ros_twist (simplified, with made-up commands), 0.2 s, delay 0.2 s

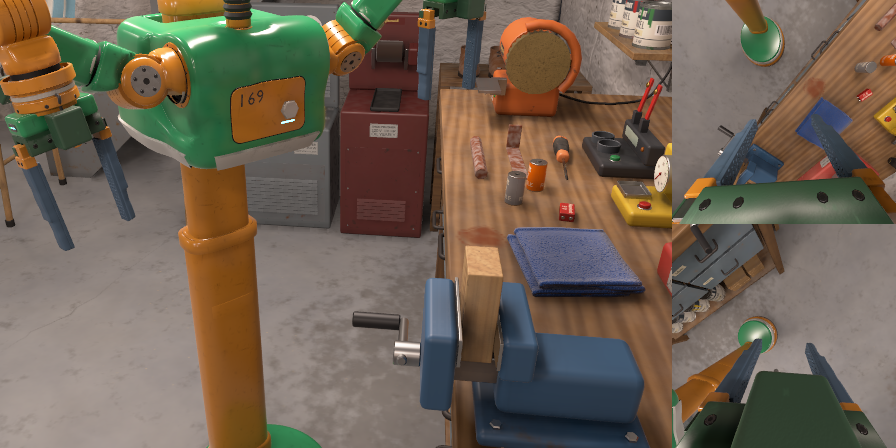R 295 -334 1108, 12 13 -98, 15 -98 -12, 64. L 337 173 1187, 0 0 -100, 0 100 0, 80. Camera 958 -504 1435, -70 54 -46, 61 79 0

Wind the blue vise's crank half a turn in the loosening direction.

right_twist: {linear: {x: 0.034, y: 0.121, z: -0.140}, angular: {x: 0.32, y: -0.42, z: 0.49}}
right_gripper: {position: 0.064}
left_twist: {linear: {x: 0.000, y: 0.000, z: 0.000}, angular: {x: 0.00, y: 0.00, z: 0.00}}
left_gripper: {position: 0.080}
